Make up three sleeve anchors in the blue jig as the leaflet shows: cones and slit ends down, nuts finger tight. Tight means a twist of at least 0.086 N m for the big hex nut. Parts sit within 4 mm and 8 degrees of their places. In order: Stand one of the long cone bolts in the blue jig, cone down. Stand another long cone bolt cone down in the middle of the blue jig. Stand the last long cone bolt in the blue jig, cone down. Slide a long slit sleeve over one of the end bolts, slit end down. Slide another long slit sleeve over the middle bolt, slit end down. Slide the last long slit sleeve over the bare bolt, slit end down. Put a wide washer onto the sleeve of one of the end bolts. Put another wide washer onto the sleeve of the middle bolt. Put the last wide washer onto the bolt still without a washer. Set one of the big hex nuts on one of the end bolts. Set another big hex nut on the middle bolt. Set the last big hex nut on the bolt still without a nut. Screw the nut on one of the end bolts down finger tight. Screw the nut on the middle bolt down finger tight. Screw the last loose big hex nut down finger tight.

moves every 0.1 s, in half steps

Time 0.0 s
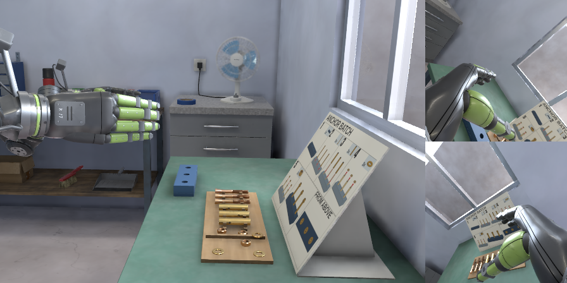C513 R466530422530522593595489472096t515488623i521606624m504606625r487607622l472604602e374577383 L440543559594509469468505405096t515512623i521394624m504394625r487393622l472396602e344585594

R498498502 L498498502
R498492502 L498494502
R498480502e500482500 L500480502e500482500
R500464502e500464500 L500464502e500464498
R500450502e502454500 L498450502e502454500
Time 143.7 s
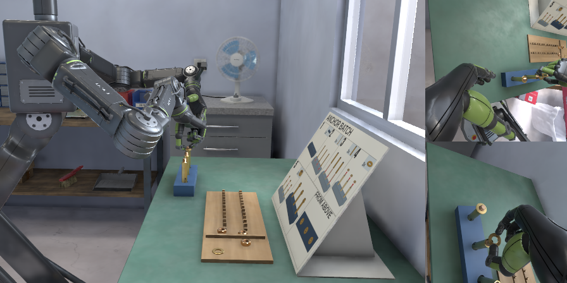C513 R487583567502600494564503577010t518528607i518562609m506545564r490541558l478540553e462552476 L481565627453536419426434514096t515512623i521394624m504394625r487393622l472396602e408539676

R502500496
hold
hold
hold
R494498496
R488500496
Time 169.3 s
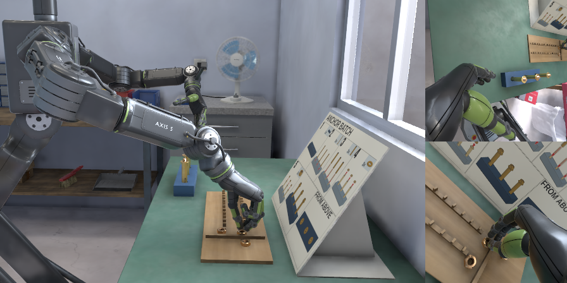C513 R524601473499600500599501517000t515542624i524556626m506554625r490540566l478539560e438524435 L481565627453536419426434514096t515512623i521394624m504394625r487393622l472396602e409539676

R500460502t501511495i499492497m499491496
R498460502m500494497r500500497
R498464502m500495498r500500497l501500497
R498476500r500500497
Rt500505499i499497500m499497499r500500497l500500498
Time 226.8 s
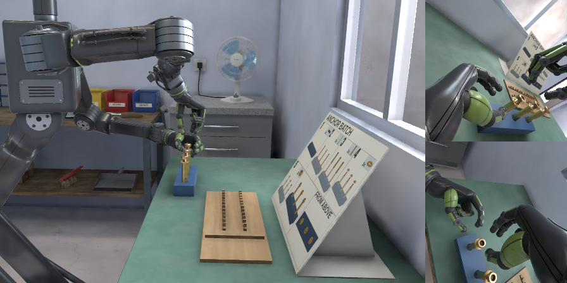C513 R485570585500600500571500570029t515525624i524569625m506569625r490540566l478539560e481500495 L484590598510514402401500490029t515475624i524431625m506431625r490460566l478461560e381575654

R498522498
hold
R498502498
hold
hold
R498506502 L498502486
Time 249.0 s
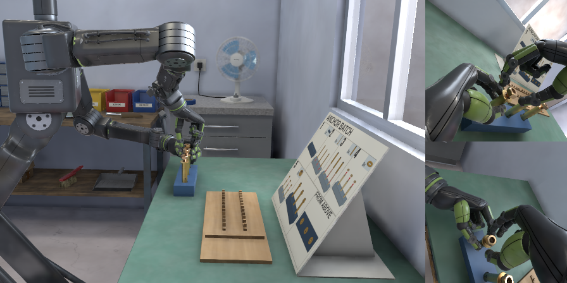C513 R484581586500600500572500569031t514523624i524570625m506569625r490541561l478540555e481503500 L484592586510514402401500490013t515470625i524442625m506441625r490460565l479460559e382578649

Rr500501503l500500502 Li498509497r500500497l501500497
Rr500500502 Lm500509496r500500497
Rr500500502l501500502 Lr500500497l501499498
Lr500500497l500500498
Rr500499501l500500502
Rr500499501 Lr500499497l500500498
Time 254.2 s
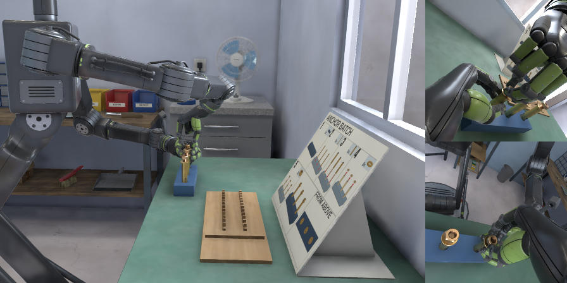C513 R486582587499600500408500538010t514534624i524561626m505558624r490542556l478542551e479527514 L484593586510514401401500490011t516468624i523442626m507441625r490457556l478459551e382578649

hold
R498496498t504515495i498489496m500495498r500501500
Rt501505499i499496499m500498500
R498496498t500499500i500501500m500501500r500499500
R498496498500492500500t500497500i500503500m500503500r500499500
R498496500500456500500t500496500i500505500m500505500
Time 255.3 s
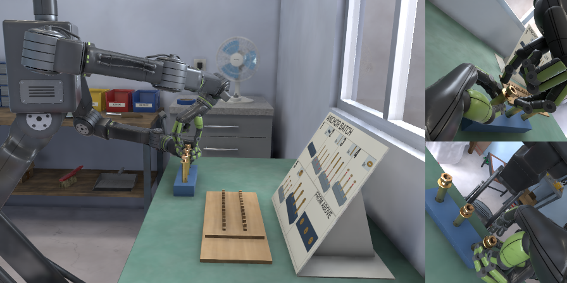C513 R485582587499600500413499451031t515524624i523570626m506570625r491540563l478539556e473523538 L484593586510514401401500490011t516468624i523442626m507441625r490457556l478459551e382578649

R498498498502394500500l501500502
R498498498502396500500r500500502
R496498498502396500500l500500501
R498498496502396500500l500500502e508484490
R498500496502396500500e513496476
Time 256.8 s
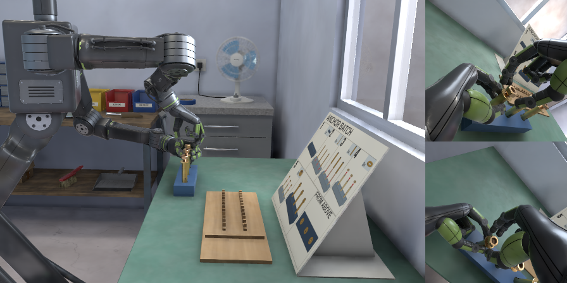C513 R484582587500600499595501531031t515524624i523570626m507570625r491540566l479539560e481508510 L484593586510514401401500490011t515468624i523442626m507441625r490457556l478459551e382578649

R502498496504404502500
R502498496504440502500
hold
R500498500500498500500
hold
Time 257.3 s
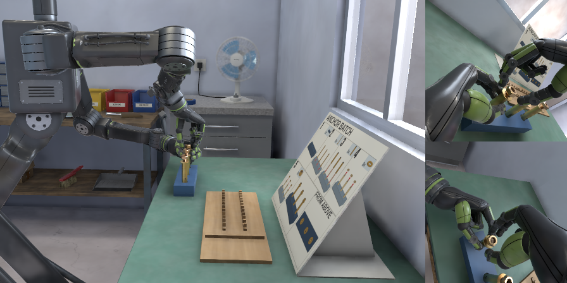C513 R485582586500600500571500571031t515524624i523570626m507570625r491540566l479539560e481505499 L484593586510514401401500490011t515468624i523442626m507441625r490457556l478459551e382578649

hold
hold
Rt500505500i500494499m500496500
R498500502502500500500
Rt500505500i500495500m500496500
Rt500504500i500496500m500496500
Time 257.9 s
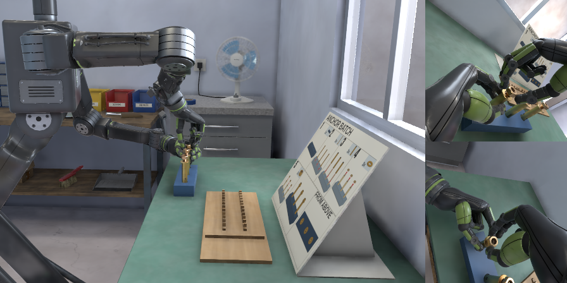C513 R485582587500600500571500571021t515529624i523564625m507566625r491540566l479539560e481506499 L484593586510514401401500490011t515468624i523442626m507441625r490457556l478459551e382578649

Rt500504500i500496500m500496500
Rt500504500i500495500m500495500
Rt500499500i500501500m500495500
R498498498500508500500t500501500i500499500m499500500
R498500498498544500500t501510497i499496498m500498498r499500499l500500499
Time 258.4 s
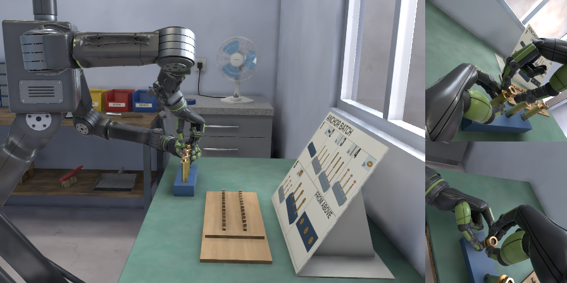C513 R485582587500600500572500569017t515529625i524562626m506561625r491540566l479539560e481506499 L484593586510514401401500490011t515468624i523442626m507441625r490457556l478459551e382578649

R496500500498582500500t501517495i499492498m500495498r499500497l500500497
R496498502498600498500t501514496i499493498m500495498r500500497l501500497
R496498502498606498500t503514496i499492498m499494498r500500497
R498498500496606498500t504516495i498491497m499493497r500500497l501501498
R498498500496606498500t504518494i498490497l500500498
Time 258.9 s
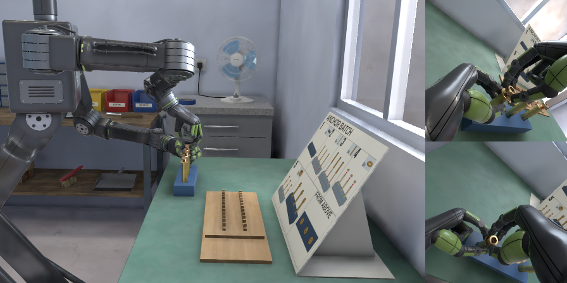C513 R485582587499600501599501489012t514533624i524561625m506559624r490540562l479540556e480514519 L484593586510514401401500490011t515468624i523442626m507441625r490457556l478459551e382578649

R496498500496606498500t504520493i498488496m500493497r500500497l500500498e478522579
R496496500496604500500l500500498e476530567
R498496500496604500500r500501497l500501498
R500498498496604500500l500501498
R500498498496604498500
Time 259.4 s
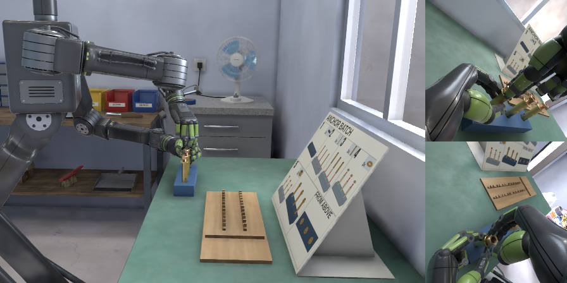C513 R485582588499600500546501411011t514534624i525561626m506559624r490541558l478541553e474522536 L484593586510514401401500490011t515468624i523442626m507441625r490457556l478459551e382578649

R498496498498604498500r500501498l500501498
R500496498498604498500
R502496498498602500500
R502496498498602500500t505519493r499502499
R500496496498604500500
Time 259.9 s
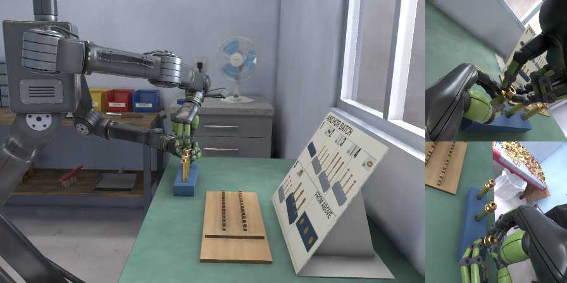C513 R485582588499600500452500412011t515534624i525561626m506559624r490542556l478542551e470521544 L484593586510514401401500490011t515468624i523442626m507441625r490457556l478459551e382578649

R500496494498604498500
R502496494498602498500
R500498494498602498500i497487495
R500498494498602498500
R498498494498604498500
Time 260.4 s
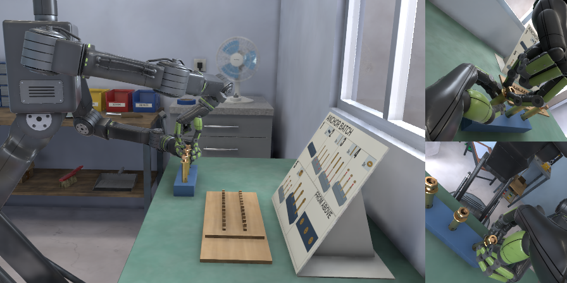C513 R486582587500600500400500490011t515534624i525561626m506559624r489543556l478542551e476526529 L484593586510514401401500490011t515468624i523442626m507441625r490457556l478459551e382578649

R498498494498596500500e521512399
R498496496500560500500
R498496496500522500500
hold
hold
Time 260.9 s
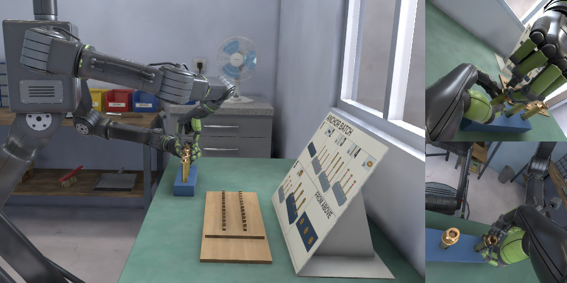C513 R486582587499600500407500536011t515534624i524561626m506559624r489543556l478542551e479528515 L484593586510514401401500490011t515468624i523442626m507441625r490457556l478459551e382578648

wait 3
R498496496
hold
hold
R498494498t503514495i498489496m500496498
Rt501505499i499496499m500498499
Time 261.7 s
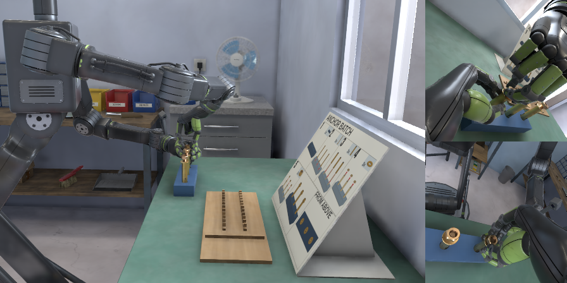C513 R486582586500600500407500536011t515534624i524561626m506559624r489543556l478542551e479528515 L484593586510514401401500490011t515468624i523442626m507441625r490457556l478459551e382578648

Rt500499500i500501500m500501500
R498494498502494500500t500497500i500503500m500503500
R498494498502456500500t500496500i500505500m500505500
R498498500502416500500t500492500i499507500m500509501r500498504l501498504
R498498502502398500500t500494500m500509500l500499503
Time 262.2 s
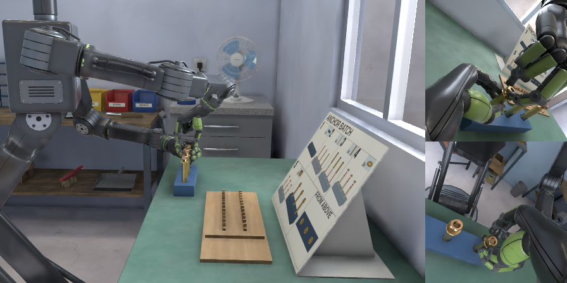C513 R486582586500600500400500505023t515528624i524567626m506565625r490543557l478541552e477526524 L484593586510514402401500490011t515468624i523442626m507441625r490457556l478459551e382578648

R498498502502396500500i500502499m500505500r500498506l501498505
R496498500502396500500m500501500l500500503
R496498498502394500500r500500504l500500503
R498498498502394500500l500500502
R498498500502396500500r500500502
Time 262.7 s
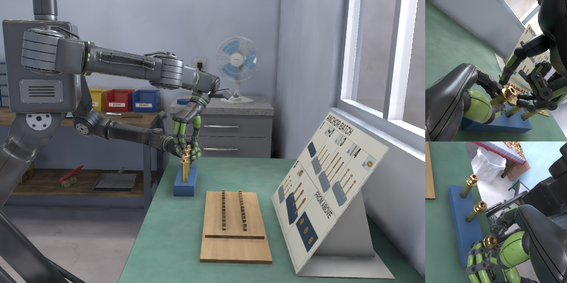C513 R485582587500600501440500420030t515524624i524569625m506570625r490541564l478540558e471521542 L484593586510514401401500490011t515468624i523442626m507441625r490457556l478459551e382578648

R498498500502394500500r500500502l501500501
R498498498502394500500l501500501e508482490
R498498496502396500500e513488478
R496498496502396502500r500499501l500499501e517498467
R498500496502396502500e521504453
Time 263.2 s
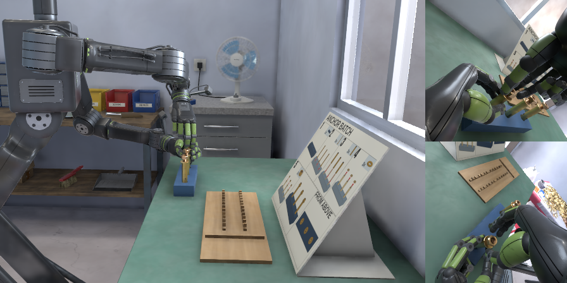C513 R485582587500600500535500406030t515524624i524569625m506570625r490541566l479539559e473517538 L484593586510514401401500490011t515468624i523442626m507441625r490457556l478459551e382578648

R498500496504396500500e522500447
R498498498504398500500e522464449
R500498496502396500500
R500500494502396502500e522464427
R498498496502396502500
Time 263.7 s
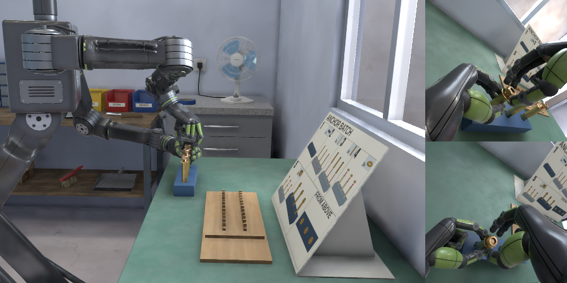C513 R485582587500600500597500478030t515524624i524569625m506570625r490540566l478539560e480510523 L484593586510514401401500490011t515468624i523442626m507441625r490457556l478459551e382578649

R500498496502396502500
R502498496504396502500
R502498496504396502500
R500498496504404502500
R502498498504440500500
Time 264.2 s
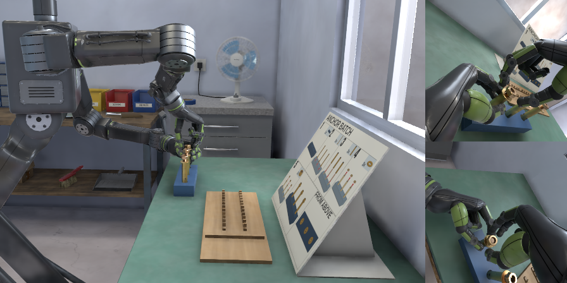C513 R484582586500600500574501568030t515524624i524569625m506570625r490540566l478539560e481503501 L484593586510514401401500490011t515468624i523442626m507441625r490457556l478459551e382578649

R502498500502480500500
hold
R500498500
hold
hold
R498500500500500500500
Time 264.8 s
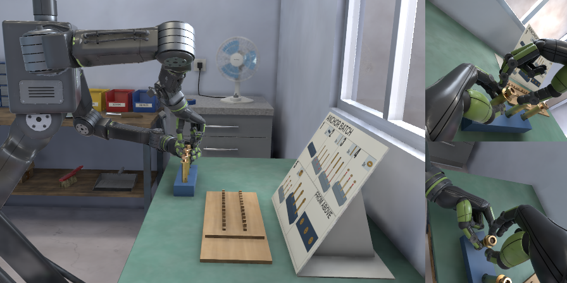C513 R485582586500600500567500574030t515524624i524569625m506570625r490540566l478539560e481503499 L484593586510514401401500490011t515468624i523442626m507441625r490457556l478459551e382578649

hold
R498500500
hold
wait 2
Rt500504500i499496500m500496500
R498496500
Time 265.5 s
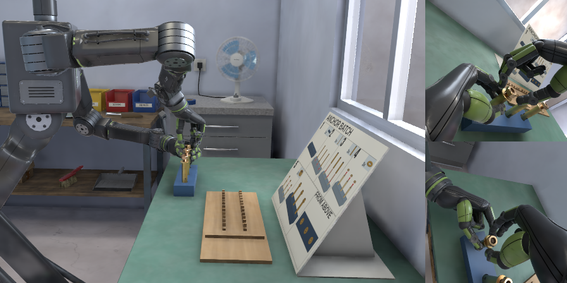C513 R485582586500600500567500574028t515525624i524568625m506569625r490540566l478539560e481503499 L484593586510514401401500490011t515468624i523442626m507441625r490457556l478459551e382578649

Rt500504500m500496500
Rt500504500i500497500m500496500
Ri500497500m500496500
Rt500503500i500497500m500495500
Rt500504500i500497500m500495500
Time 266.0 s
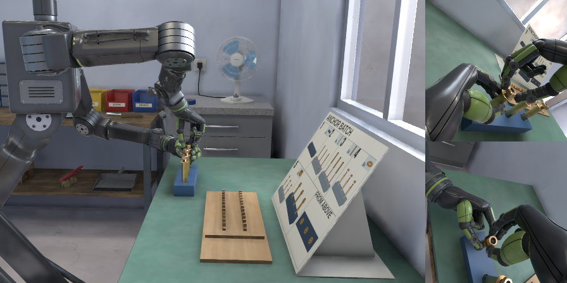C513 R485582586500600500567500574017t515531624i523563625m506562625r490540566l478539560e481503499 L484593586510514401401500490011t515468624i523442626m507441625r490457556l478459551e382578649

R498498500500506500500t500499500i500496500m500495500
R498500500500544498500i500501500m500498500
R496502500498582498500t500509497i500498499m500498498r500500499l501500499
R496500500498600498500t502518495i499495498m500496497r500500497l501500497
R496498502498604498500t503523492i499491497m500492496
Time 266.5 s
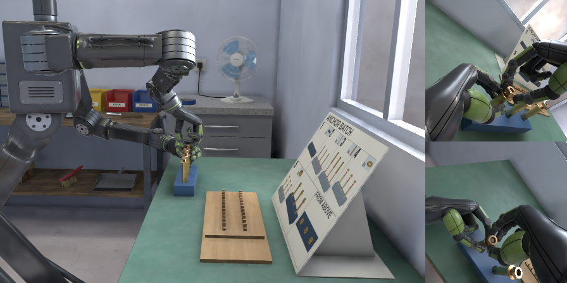C513 R484582587500600500595500533012t514533624i524562625m506559625r490540565l479539558e482508509 L484593586510514401401500490011t515468624i523442626m507441625r490457556l478459551e382578649

R496496502498606498500t503520493i498490497r500500497l501500497
R496496500498606498500t503518494r500500497l501501497
R498496500498606498500r500500497e478530581
R498496500496604498500i498489496r500500497l500500498
R498496500496604500500r500501497l500500498e474550559
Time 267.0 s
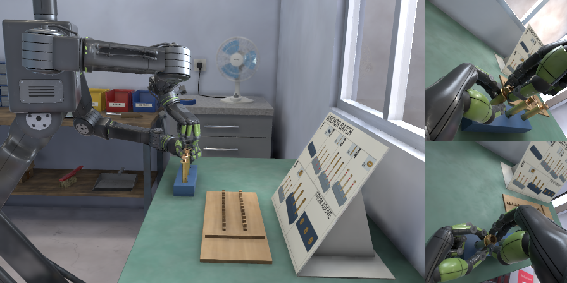C513 R485582587500600500580500440011t515534624i523562625m506558624r490540560l479540554e477516530 L484592587510514401401500490011t515468624i523442626m507441625r490457556l478459551e382578648

R498496500498604500500e474544553
R500496498498604498500
R500496498498604498500r500501498l500501499
R500496498498602498500
R502496498498602500500
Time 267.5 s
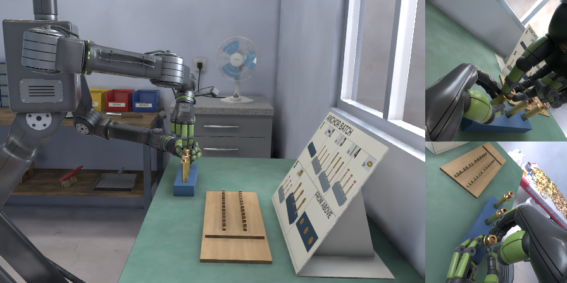C513 R485583587500600500495500400011t515534624i523562625m506558624r490541557l478540552e471521542 L484593586510514401401500490011t515468624i523442626m507441625r490457556l478459551e382578648

R502496496498604500500t503519493r500501499l500501499
R502496496498604498500 Lt500483495i499510496
R502496494498602498500
R502496494498602498500r499501499
R500496494498604498500
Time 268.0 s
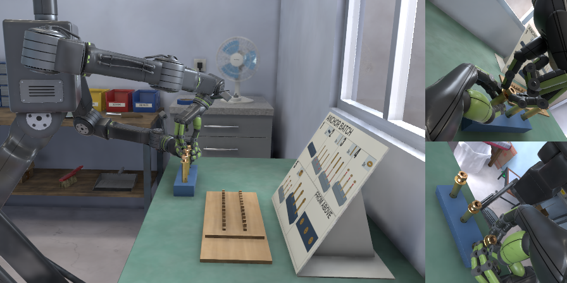C513 R485583587500600500414500448011t515534624i523562625m506558625r490542556l478541551e472524539 L484593586510514401401500490011t515468624i525442625m507441625r490457556l478459551e382578648

R500496492500604498500
R500496492500604500500e531514397
R500496494498596500500
R498496494500560500500
R498496496502522500500
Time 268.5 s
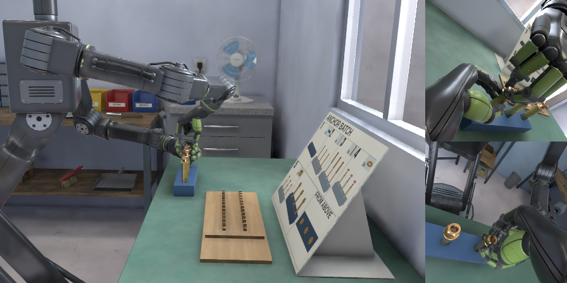C513 R486583586500600500404500530011t515534624i523562625m506558624r489543556l478542551e478528517 L484593586510514401401500490011t515468625i525442625m507441625r490457556l478459551e382578649

hold
hold
hold
hold
Rt502510497i499494498m500496498
R498494498t500501500i500499500m500499500
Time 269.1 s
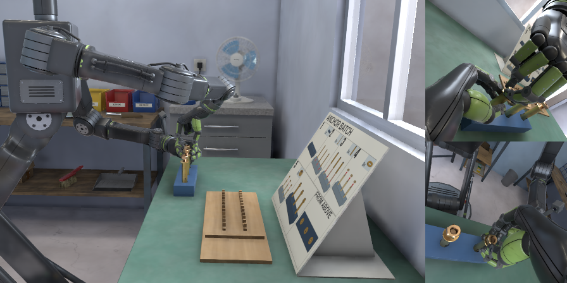C513 R486583587500600500405500531011t515534624i523563625m506558625r489543556l478542551e478528516 L484593586510514401401500490011t515468625i525442625m507441625r490457556l478459551e382578648

Rt500498500i500502500m500502500
R498494498500494500500t500496500i500504500m500504500
R498496498500460500500t500493500i500507500m500509500r500499502l500499501
R498498500502422500500t500493500m500510500r500499504l500499504
R498498502504402500500i500502500l500499503
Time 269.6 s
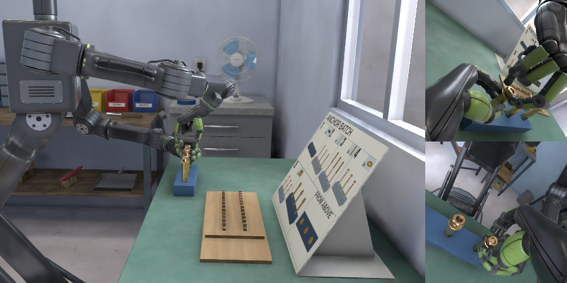C513 R486582587500600501400500493029t515526624i523570625m506569625r490541559l478540553e477526525 L484593586510514402401500490011t515468625i525442625m507441625r490457556l478459551e382578649

R498498502502400500500m500502500r500499506l501499505
R496498500502400500500l501500503
R496498500502398500500r500499505l500500503
R498498498502398500500r500500502l500500502
R498498498502400500500r500500502
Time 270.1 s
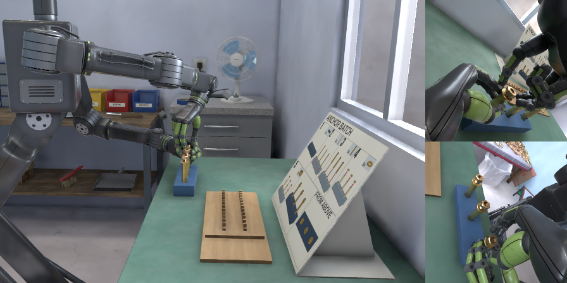C513 R485582587500600501448500415030t515524624i523569625m506570625r490540565l478540558e471522542 L484593586510514401401500490011t515468625i524442625m507441625r490457556l478459551e382578649

R498498498502400500500
R496498498502400500500
R498498496502400500500l501499501e512486484
R498498496502402500500e515504472
R498500496502402500500e519510457 Lt501482494i498509497
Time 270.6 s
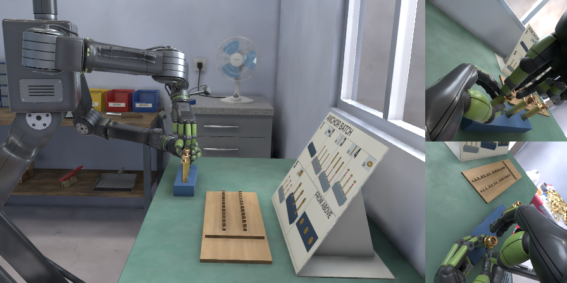C513 R485582587500600500538500408030t515524624i523569625m506570625r490540566l479539560e473518539 L484593586510514401401500490011t515468625i525442625m507441625r490457556l478459551e382578648

R498500496502400500500e521510451
R498496498502400500500e522476449
R498498498502400500500e522448449
R498498496502402502500
R498498494502408502500e518476431
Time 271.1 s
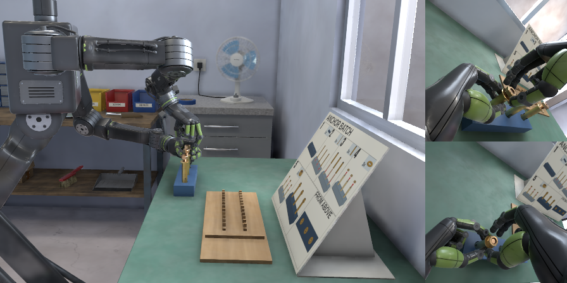C513 R484582587500600500597500476030t515524624i523569625m506570625r490540566l479539560e479511525 L484593586510514401401500490011t516468624i525442625m507441625r490457556l478459551e382578649

R500498496502442500500
hold
R498498498500498500500
R498498498
hold
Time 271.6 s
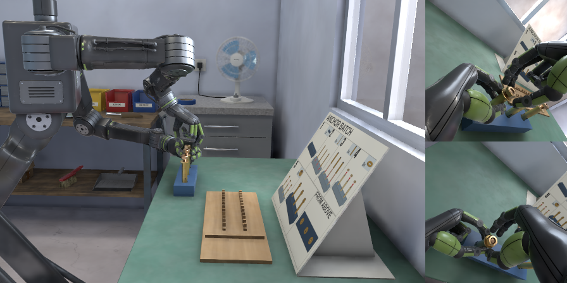C513 R484582587500600500600500494030t515524624i523569625m506570625r490540566l479539560e480510519 L484593586510514401401500490011t516468624i525442625m507441625r490457556l478459551e382578649

hold
Rt500504500i500496500m500496500
R498500500
Ri500495500m500495500
Rt500503500i500495500m500495500
Ri500495500m500495500
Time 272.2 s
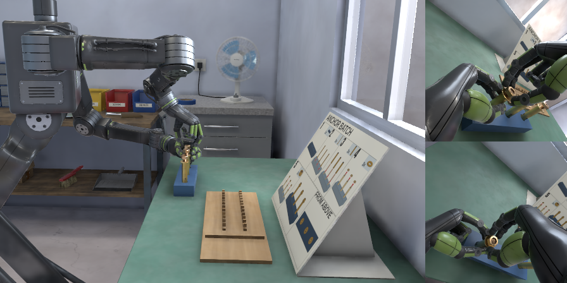C513 R484582587500600500600500493020t515529624i523564625m506564625r490540566l479539560e480510520 L484593586510514401401500490011t516468624i525442625m507441625r490457556l478459551e382578649

Rt500503500i500495500m500495500
Rt500503500i500495500m500495500
R498498498500508500500t500502499i500498499m500499499
R498498498498542500500t501510497i499495498m500497498r500500498l500501498
R498500500498580500500t502518494i498492496m500493496r500500497l501500497
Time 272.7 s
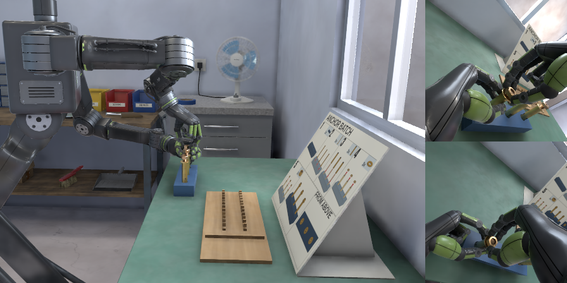C513 R484582587500600500598500480014t514531624i524560625m506560625r490540566l479539559e480511522 L484593586510514402401500490011t516468624i525442625m507441625r490457556l478459551e382578649

R498498502498598498500t503520493i498490496m499492496l501500497e478546565
R498498502498602498500i498489497m499492497r500500497l501501498e474564557
R498498498498602500500r500500497l501500498
R498498496498600500500t503518494i498488496r500500497l500500498
R498498498498600498500r500500497l500500498
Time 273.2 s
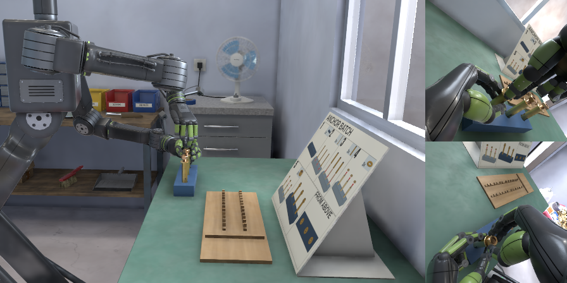C513 R485583587499600500542500409011t514533623i524560626m506558624r490540561l479540555e473522537 L484593586510514401401500490011t516468624i525442625m507441625r490457556l478459551e382578648

R500498500498600498500
R500498500498600498500t504518494r500501497l500501498
R502498498498600500500
R502498496498600500500 Li497510496m499508497
R500498494498600498500r500501498l500501499
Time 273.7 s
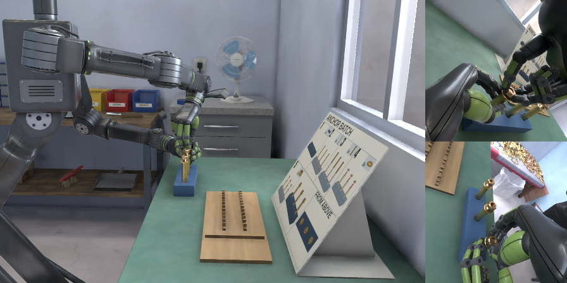C513 R485583587499600500450499413011t514532623i524560625m506558624r490541558l478541552e470522544 L484593587510514401401500490011t516468624i524442625m507441625r490457556l478459551e382578648

R500498494498600498500e515504474
R502498494498602498500
R502498496498602498500m500494497r500502499
R500498494498600498500
R500498494498600498500
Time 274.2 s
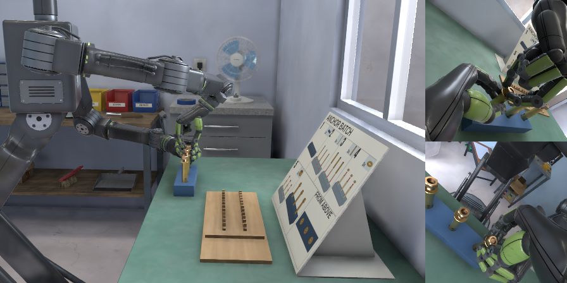C513 R486583587500600499401500490011t514533623i524560625m506558624r490543556l478542551e476524529 L484593586510514401401500490011t516468624i524442625m506441625r490457556l478459551e382578649

R500498494498602498500
R498500494498602498500e513522388
R498500494498602498500
R498500494498602498500
R496500494500594498500
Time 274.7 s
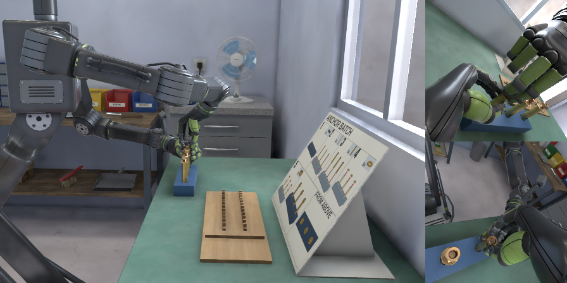C513 R486583586499600499434500575011t514533623i524560625m506558624r490543556l478542551e479527501 L484593586510514401401500490011t516468624i524442625m506441625r490457556l478459551e382578648

R496500496500560498500
hold
hold
hold
hold
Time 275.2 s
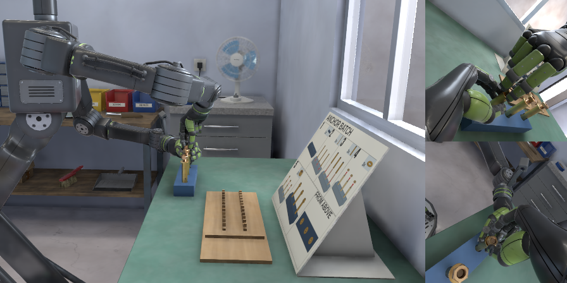C513 R485583586499600500456500590011t514533623i524560625m506558624r490543556l478542551e479526494 L484593586510514401401500490011t516468624i524442625m506441625r490457556l478459551e382578648

R498498496t504513496i498490496m500496498
Rt501505499i499497499m500498500
Rt500499500i500501500m500501500
R498498498500494500500t500497500i500503500m500503500
R498498498502458500500t500495500i500504500m500505500
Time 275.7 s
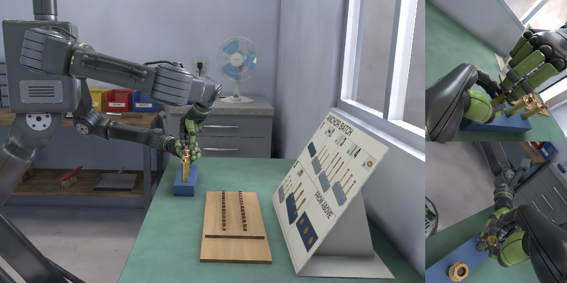C513 R485582586499600499451500587017t514531623i524564626m505561624r490543556l478542551e479526495 L484593586510514401401500490011t516468624i524442625m506441625r490457556l478459551e382578648

R498498500504420500500t501492500i500508499m500509500r500498504l500499501
R498496502504400502500t501495500i500507499m501509500l501498505
R498496504502396502500t501498501i500504500m501507501r500498507l500499504
R498494504504394500500i500500501m501502501r500500504 Lt499482494
R498496502504394500500t500500501m500499501r500500504l500500502
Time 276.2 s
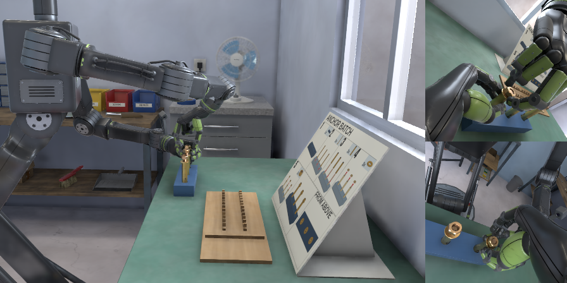C513 R485583586499600501401499513031t515525624i524570626m507571625r490541563l478540556e478527519 L484593586510514401401500490011t515468624i523442625m506441625r490457556l478459551e382578649

R500496500502394500500i500499500m500498500
R498496500502394500500r500500502
R498498502502394500500r500500502l500500502
R498498500502392498500
R498496500502394498500r500499501
